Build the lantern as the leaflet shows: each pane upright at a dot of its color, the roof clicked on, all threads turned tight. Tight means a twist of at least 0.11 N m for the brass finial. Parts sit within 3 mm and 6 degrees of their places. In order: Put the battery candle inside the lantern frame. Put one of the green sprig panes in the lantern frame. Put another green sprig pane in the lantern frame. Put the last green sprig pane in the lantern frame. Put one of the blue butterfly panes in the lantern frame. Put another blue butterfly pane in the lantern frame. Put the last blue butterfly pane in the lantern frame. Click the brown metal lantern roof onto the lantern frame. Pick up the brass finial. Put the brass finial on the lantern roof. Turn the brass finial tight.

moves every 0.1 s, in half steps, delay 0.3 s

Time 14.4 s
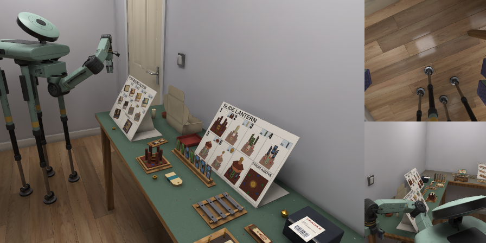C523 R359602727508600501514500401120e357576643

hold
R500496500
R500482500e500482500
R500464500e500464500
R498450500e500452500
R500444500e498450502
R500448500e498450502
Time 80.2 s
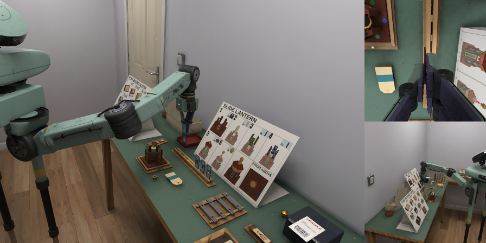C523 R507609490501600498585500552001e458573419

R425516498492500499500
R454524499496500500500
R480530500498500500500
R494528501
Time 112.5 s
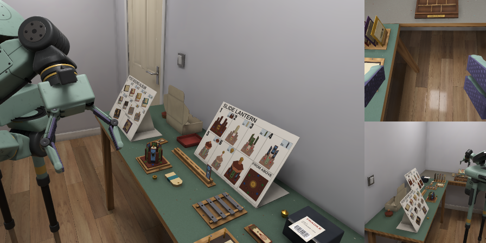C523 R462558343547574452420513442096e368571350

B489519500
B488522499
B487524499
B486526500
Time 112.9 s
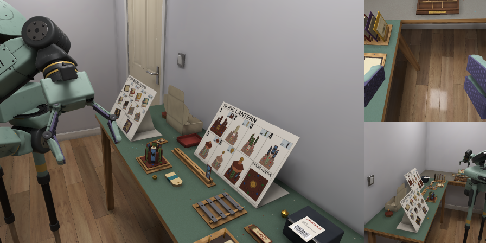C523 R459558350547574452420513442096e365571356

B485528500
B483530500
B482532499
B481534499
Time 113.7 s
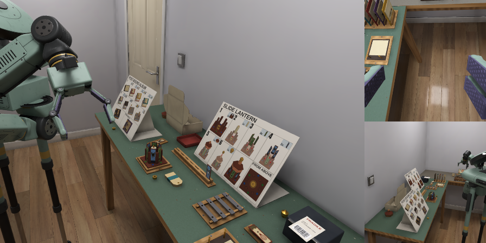C523 R449558375547574452420513442096e356571380

B477542499
B477543499
B476544499
B475545500
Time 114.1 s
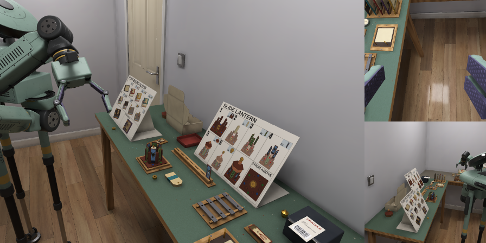C523 R442558393547574452420513442096e349571398

B474546500
B474547500
B474548499
B474549499
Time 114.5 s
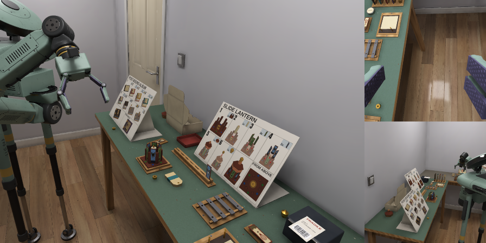C523 R434558412547574452420513442096e341571417

B473549499
B474548500
B474547499
B474547499
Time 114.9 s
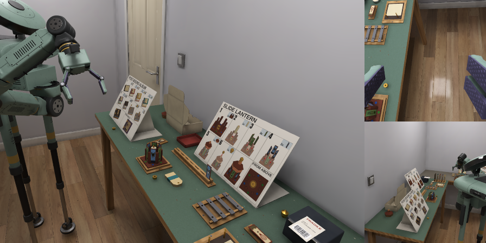C523 R426558433546574452419513442096e333571438

B474548499
B474548500
B474547500
B474546500
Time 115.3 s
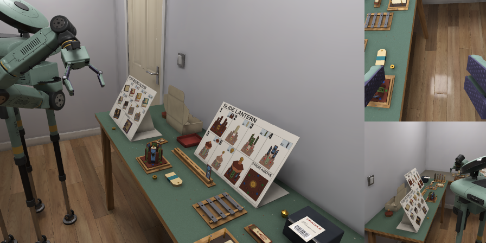C523 R418558454546574452419513442096e325571459

B476545499
B477543499
B477542499
B477542500
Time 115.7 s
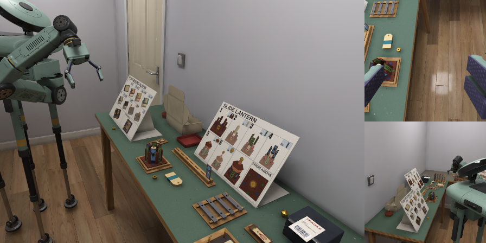C523 R410558475546574452419513442096e317571480

B477541500
B479539500
B480536499
B481534499
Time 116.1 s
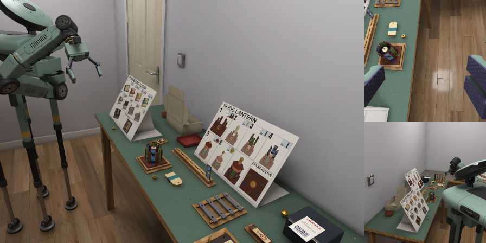C523 R403558494546574452419513443096e310571499

B482533499
B483531500
B484529500
B485527500
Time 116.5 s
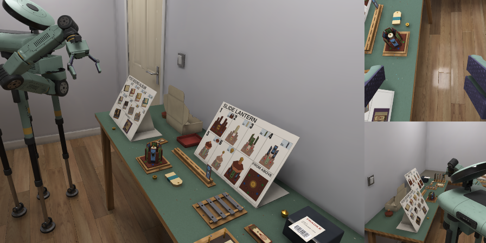C523 R397558510546574452419513443096e303571516

B487524499
B488522499
B489520500
B490518500
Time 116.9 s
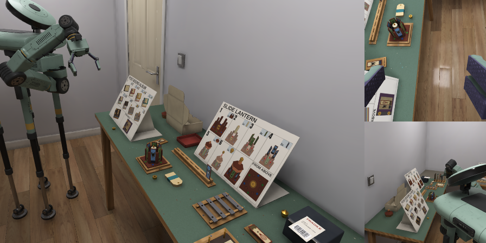C523 R392558522546574452419513443096e299571529

B491515500
B493513500
B495510500
B496507500
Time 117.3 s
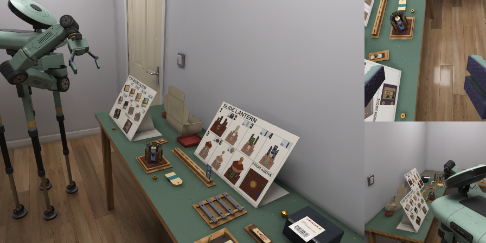C523 R389558531546574452419513443096e295571538

B497504500
B499502500
B500502500
B501504500
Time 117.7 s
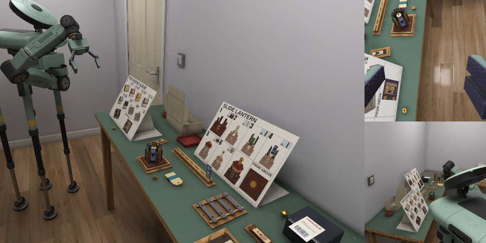C523 R387558535546574452419513443096e293571543

B501507500
B502511499
B502514499
B503518499
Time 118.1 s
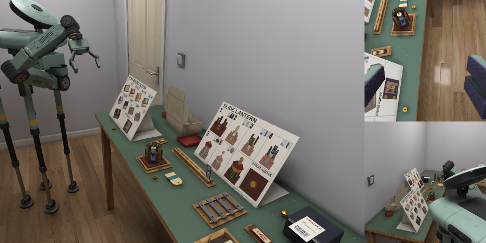C523 R387558536546574452419513443096e293571544

B503520499
B504523499
B504526499
B505528499
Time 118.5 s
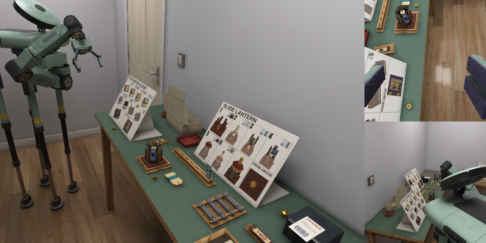C523 R389558541546574452419513443096e295571549

B505531499
B505533498
B505536498
B506537498
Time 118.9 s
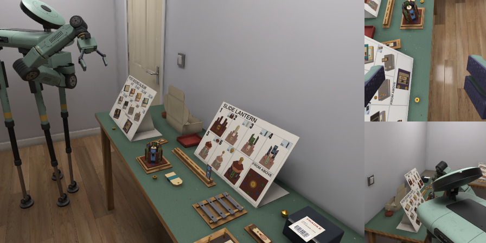C523 R392558552546574451419513443096e298571559

B507539498
B507541498
B507542498
B507544498
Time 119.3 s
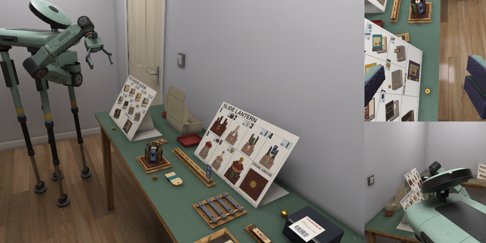C523 R396558565546574451418513444096e302571573

B507546498
B507546498
B508547498
B508547498
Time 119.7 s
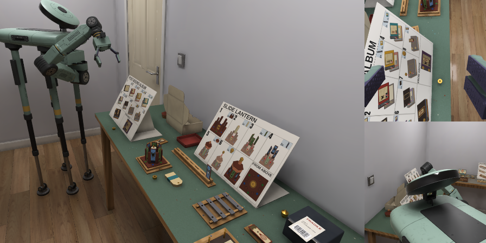C523 R402558582545574451418513444096e307571590

B508547498
B508548498
B507546498
B507547498
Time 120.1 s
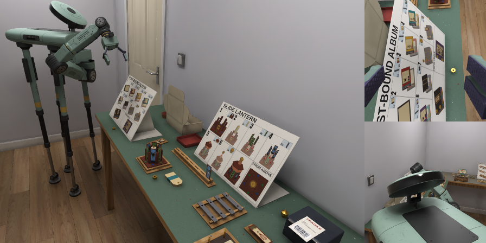C523 R408558599545574451418513445095e313571608

B507546498
B508545498
B508545498
B507542498
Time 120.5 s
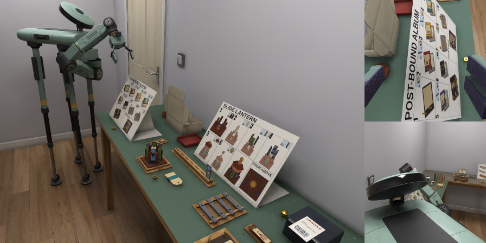C523 R413558618545574450417513445096e319571626

B506541498
B506539498
B506538498
B506535498
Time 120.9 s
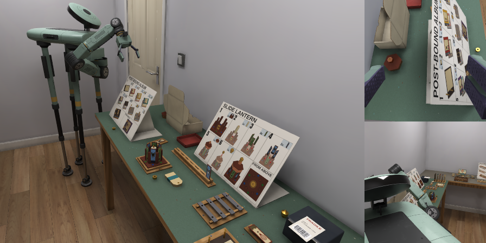C523 R419558634544574450417513446096e325571644

B505533499
B505531499
B505528499
B504526499
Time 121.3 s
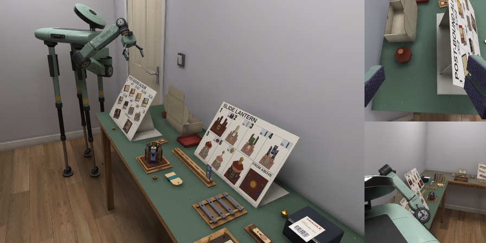C523 R424558648544574450417513446096e330571659

B503522499
B503519499
B503516499
B503514499
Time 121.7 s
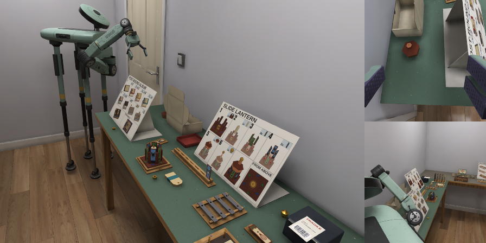C523 R428558659544574450417513446096e334571670

B502511499
B501507500
hold
hold
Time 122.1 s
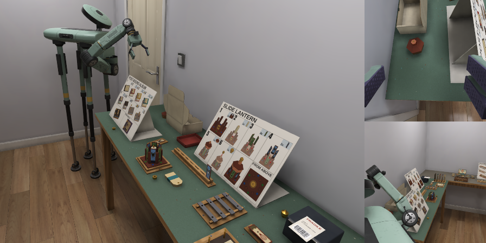C523 R430558664544574450416513447096e336571677

hold
R509514493500502500500e492492505
R521532486500504502500e489488507
R534552474500506504500e502498500
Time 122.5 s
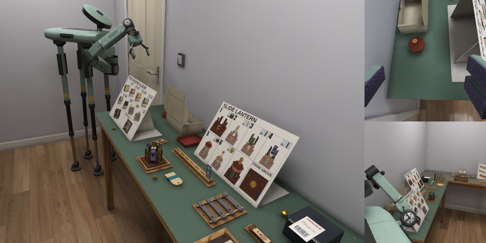C523 R430558665544574450416513447096e337571678

R543566467500506504500
R550576463500508504500
R550580463500510504500
R552582462500510504500
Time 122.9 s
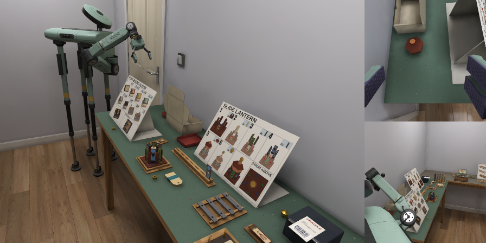C523 R435566662541575448415511449096e336570679

R554582460500510504500
R556582458500510504500
R556580458500510504500
R554578460500510504500
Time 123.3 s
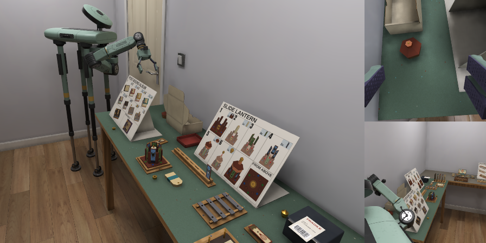C523 R446582654535577446411509455096e343574676

R554578460498510504500
R556578460498510504500
R558578458498510504500
R556576458498510504500
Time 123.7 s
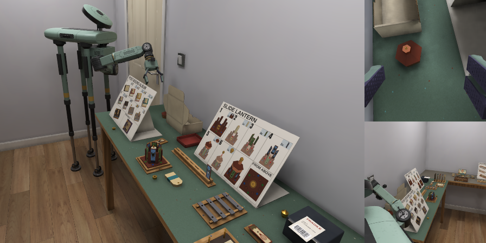C523 R457599645528578445408506462096e353579675

R556576458498510504500
R551572465498508504500
R541568472498506502500
R522552484498504500500
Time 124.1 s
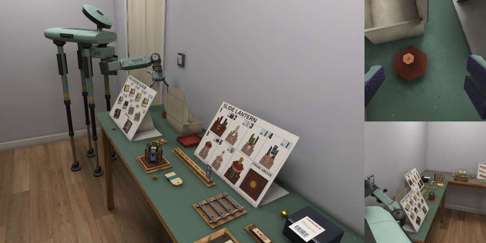C523 R469615637520579442405502469096e367585675

R509540493
R502518498
R500508500
hold
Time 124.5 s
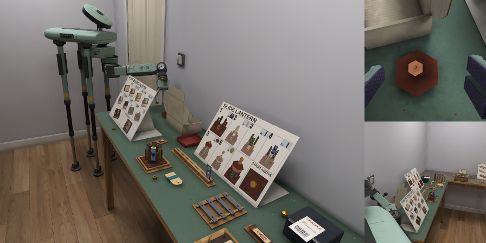C523 R476628631516579441404500473096e377591677

hold
R508516499500500500496
R514532497
R518546496
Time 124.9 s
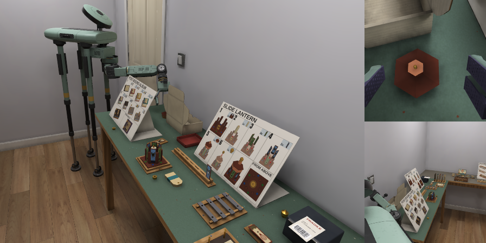C523 R476630631516579441404500473096e377593677

R518548494
R513546493
R507540491
R503534492
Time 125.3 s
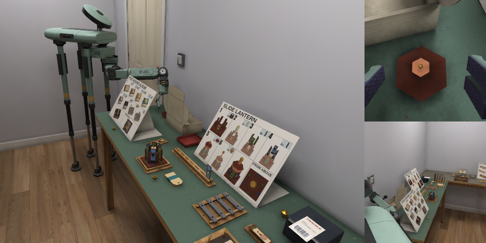C523 R479637631516579441404500473096e379595677

R501528494
R502516496
R500506498
hold
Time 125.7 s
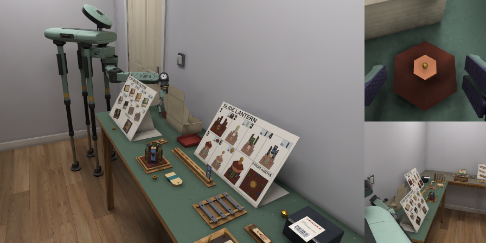C523 R480645629516579441404500473092e381600678

hold
R500500500500500500472
hold
hold
hold
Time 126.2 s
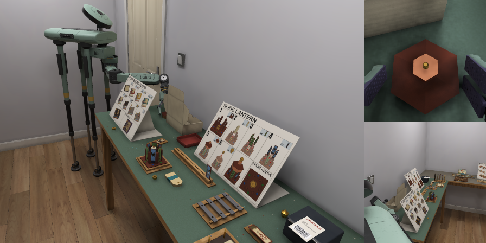C523 R480646629516579441404500473092e381601678

hold
hold
hold
hold
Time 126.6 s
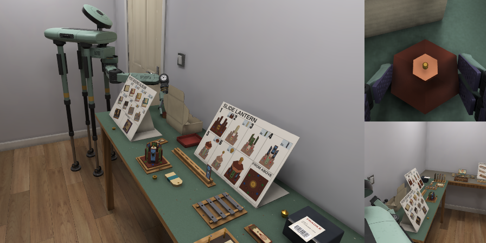C523 R480646629516579441404500473076e381601678

R498490500
R496472500
R484448506
R463432514
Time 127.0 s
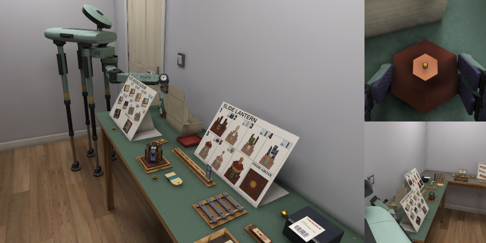C523 R480646629516579441404500473075e381601678

R448422521
R440416524500498500500
R443414528502494502500
R445414530502490502500
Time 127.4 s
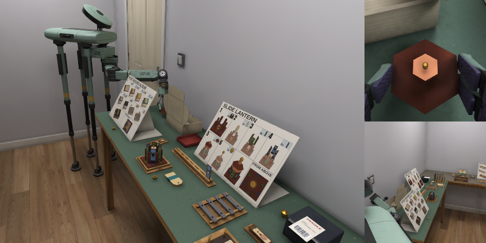C523 R477637630517579441404500473075e377596677

R445412530500488500500
R445410530500486500500e438468498
R445410530500486502500
R447412530500486502500
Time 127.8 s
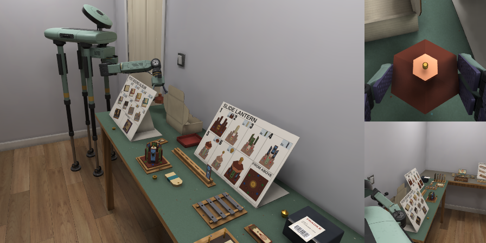C523 R465620636519579442405500469075e364587674

R445410532500486500500
R447410532500486500500
R447412530500486500500
R447410530500486500500
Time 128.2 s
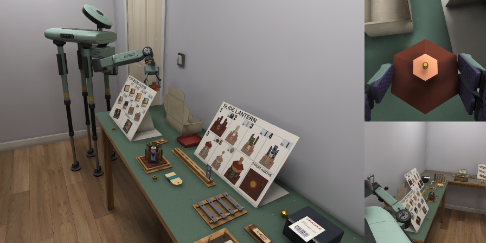C523 R454601642525578443409500460075e352580674

R445412530500486500500
R447410532498486500500
R449414529498486498500
R453418529498488498500
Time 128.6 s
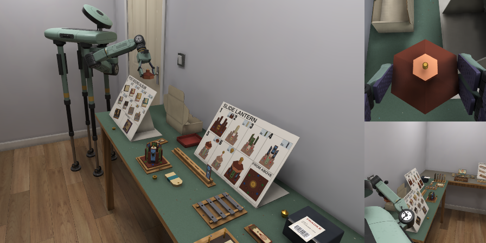C523 R442583648531578446413500451075e342573677

R458432522500490500500
R472452517500492500500
R485472510
R494488503
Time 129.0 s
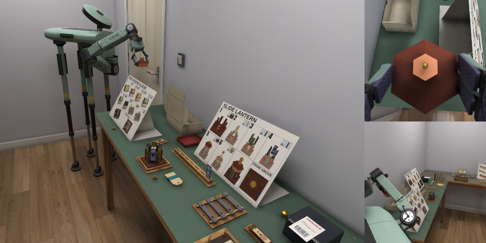C523 R431565655537577448418500442075e333567680

hold
R500500500
hold
Re509514491
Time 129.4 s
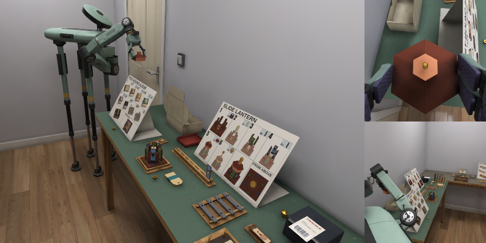C523 R427558657539577449420500439075e331565682

Re526530481
Re532536479
Re525526485
hold
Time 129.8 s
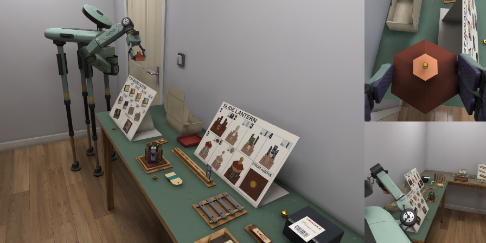C523 R427558657539577449420500439075e332566681

hold
hold
hold
B499498501
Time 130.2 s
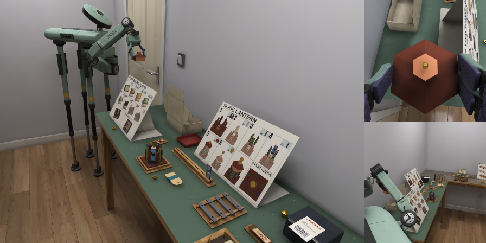C523 R427558657539577449420500439075e337571678

B499495503
B498492504
B497490504
B496488505
B496485506
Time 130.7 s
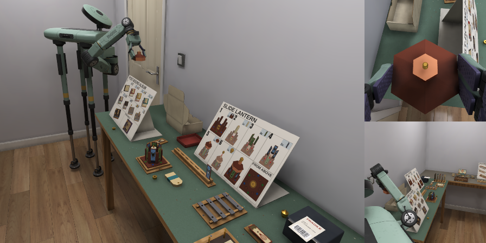C523 R427558657539577449421500439075e337571677

B496483508
R500500498 B495481508
B495479509
B494477510
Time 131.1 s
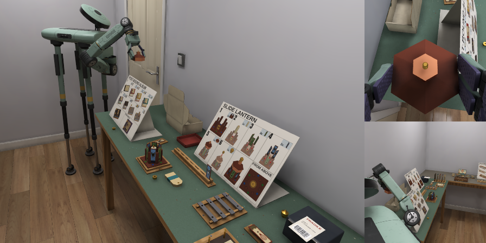C523 R426558654540577450422500438075e336571673

B494476511
B493474512
B492471513
B492469514
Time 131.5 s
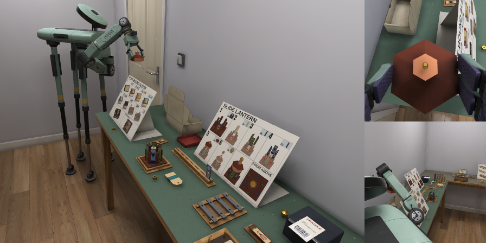C523 R426558649541577451423500436075e335571667

B491467514
B491466515
B491464516
B491463516
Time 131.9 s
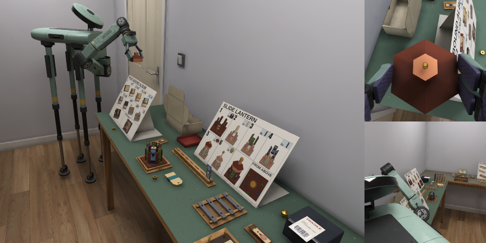C523 R425558643543577453426500433075e333571657

B490462517
B490460518
B489458519
B489458518
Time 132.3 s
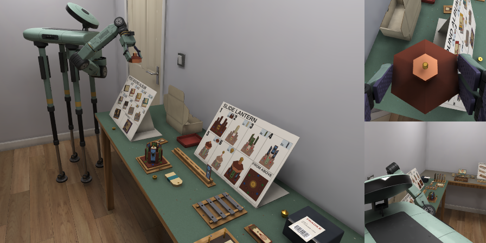C523 R424558635545577455429500430075e332571645

B488456519
B489455520
B488454521
B488454520
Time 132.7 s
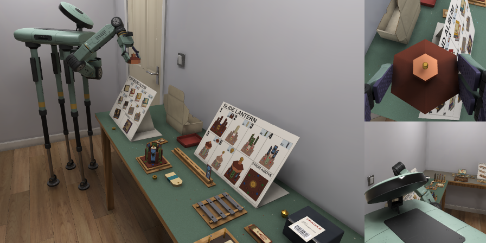C523 R424558626548577457433500426075e331571632

B488453520
B488452521
B488453521
B488451522
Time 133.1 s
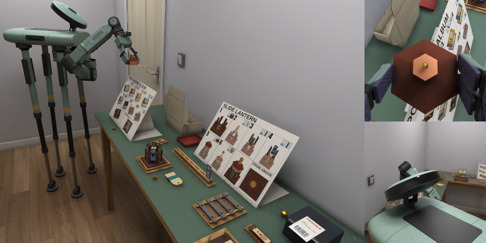C523 R424558616550577460437500422075e331571617

B488451522
B488451521
B487451521
B487451522
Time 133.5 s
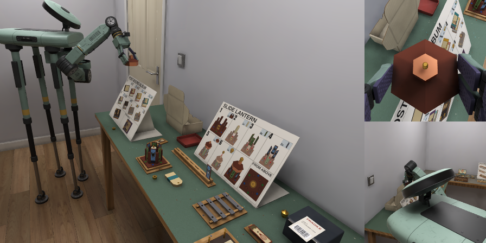C523 R425558606553577463442500418075e332571601

B487451522
B488452521
B488452521
B488452521
